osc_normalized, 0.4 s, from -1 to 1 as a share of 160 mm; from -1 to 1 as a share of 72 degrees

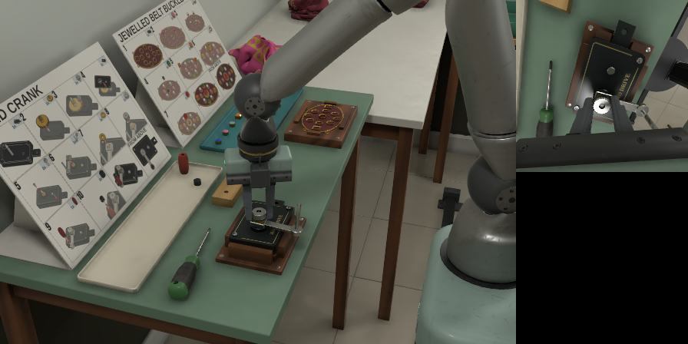R 440 92 81, 0 0 -100, -91 -41 0, 25. Camera 129 976 729, 28 -81 -52, -95 -32 -1

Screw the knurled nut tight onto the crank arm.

[0.000, 0.000, -0.002, 0.000, 0.000, -0.717, 0.99]
